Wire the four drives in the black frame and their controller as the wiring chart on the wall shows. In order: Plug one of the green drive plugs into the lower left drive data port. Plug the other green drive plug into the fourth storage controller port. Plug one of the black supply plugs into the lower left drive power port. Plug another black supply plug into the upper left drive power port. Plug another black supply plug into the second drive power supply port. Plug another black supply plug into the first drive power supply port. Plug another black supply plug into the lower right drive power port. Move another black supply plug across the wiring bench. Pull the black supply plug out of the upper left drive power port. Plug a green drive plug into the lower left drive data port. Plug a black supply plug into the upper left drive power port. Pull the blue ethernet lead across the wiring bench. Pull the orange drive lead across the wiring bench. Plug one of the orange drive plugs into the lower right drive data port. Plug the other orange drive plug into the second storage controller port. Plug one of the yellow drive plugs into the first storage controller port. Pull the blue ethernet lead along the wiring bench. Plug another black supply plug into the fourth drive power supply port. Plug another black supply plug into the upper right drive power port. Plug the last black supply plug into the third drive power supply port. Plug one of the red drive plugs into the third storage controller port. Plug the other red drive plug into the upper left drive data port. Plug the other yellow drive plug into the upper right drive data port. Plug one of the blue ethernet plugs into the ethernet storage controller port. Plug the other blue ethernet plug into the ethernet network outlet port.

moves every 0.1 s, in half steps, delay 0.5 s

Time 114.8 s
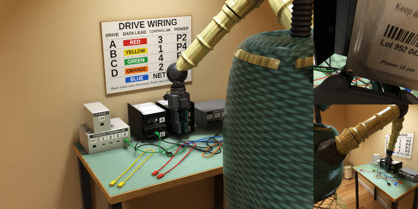C518 R518644618505599490590500543023e596503597

hold
R500498500
R498498503
R497498505
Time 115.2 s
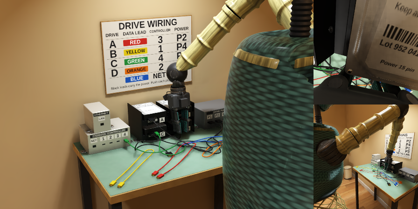C518 R519644618505599488590500543023e596502597

R496498507
R496498509
R495496511
R495496511
hold
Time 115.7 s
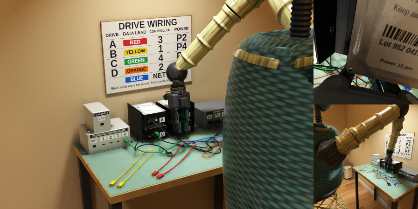C518 R518644618505599489590500543023e597502597

hold
R498496503
R502498497
R501496496
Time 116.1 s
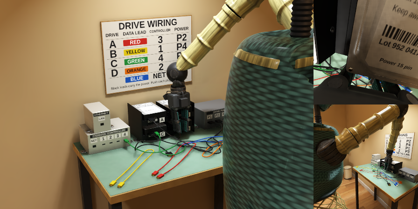C518 R518644618505599490590500543023e596502596

hold
R498498499
hold
R498500503
R497500505
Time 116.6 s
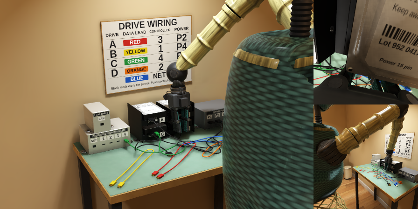C518 R519644618506599489590500543023e596502596

R496498507
R495498508
R495498511
R495496511
R495496511
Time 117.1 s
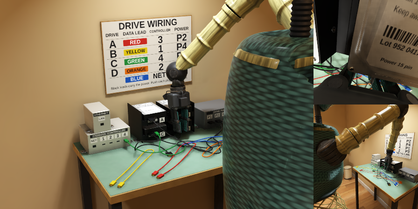C518 R518643618505599489590500543023e596502596

hold
hold
R498496503
R502498497
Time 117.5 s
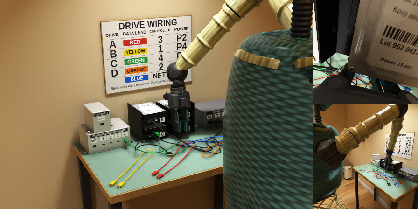C518 R518644618505599490590500543023e596502596

R502502497
R501508498
R500506500
R499502502
R498500503
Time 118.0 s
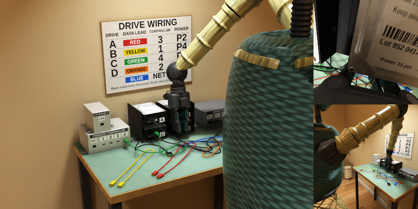C518 R518643618505599490590500543023e596501596

R497500505
R497498508e507510507
R496498509e508512510
R495498511e503510507
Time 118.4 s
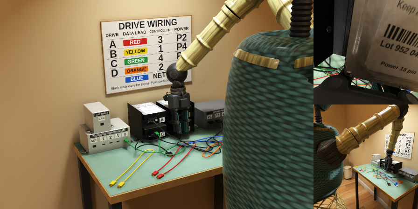C518 R519645618506599488590500543023e596503597

R494496513e503510507
Re505510508
hold
hold
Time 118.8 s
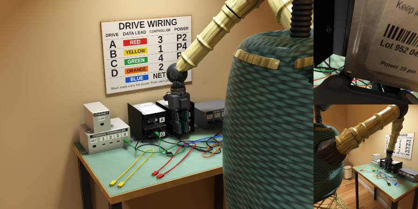C518 R518645618505599490590500543023e596503597

hold
R498496503
R502496497
R501496496
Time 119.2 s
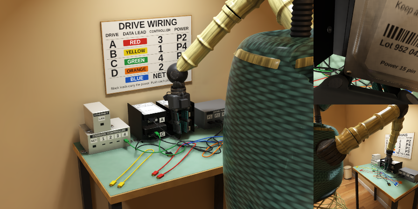C518 R518645618504599491590500543023e596503597

R498494496
hold
R497498501
R498500503
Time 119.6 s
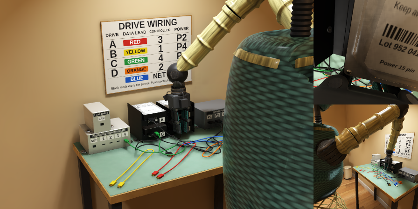C518 R518645618505599490590500543023e596502597

R497500505
R497498508
R496498509
R495498511
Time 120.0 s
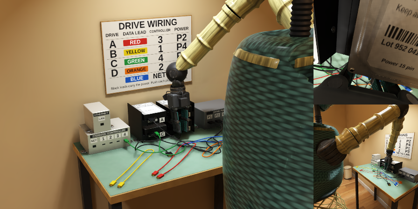C518 R518644618506599488590500543023e596502597

R494496513
hold
hold
R500496500
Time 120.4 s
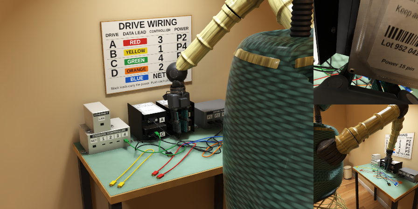C518 R518644618505599490590500543023e596502597

R505496489
R508492484
R511488483
hold
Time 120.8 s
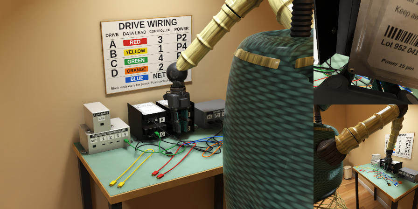C518 R518644618504599491590500543023e596502596

R502498497
hold
hold
hold
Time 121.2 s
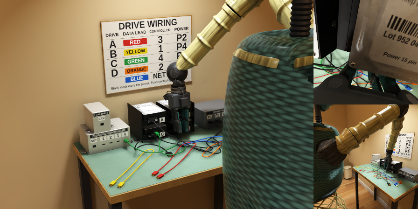C518 R519643616506599488590500543023e597501596

R504500493500514500500
R509502489502530501500e504486491
R516502487502542501500e503478485
R520504487503550499500e494472480
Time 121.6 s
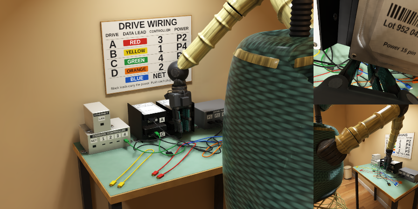C518 R520642616506599488590500543023e597500596

R518506490503556499500e490472479
R515506495503558499500e487476480
R514506500500558500500
R515508503500556500500
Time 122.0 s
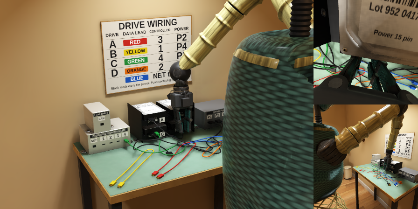C518 R521643614503599488596500529023e598499595

R516510505500556500500
R516512508501554498500
R516514508501548498500
R513512509500540500500
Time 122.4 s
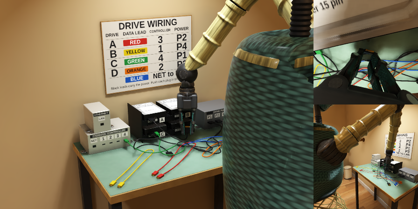C518 R525644612499599490599500487023e596493590

R512510508500530500500e496500499
R507508507500518500500
R505504503500510500500
hold
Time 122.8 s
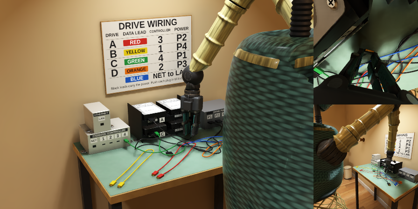C518 R529646614495599491585500448023e592490587

R500500500
hold
hold
R500502500
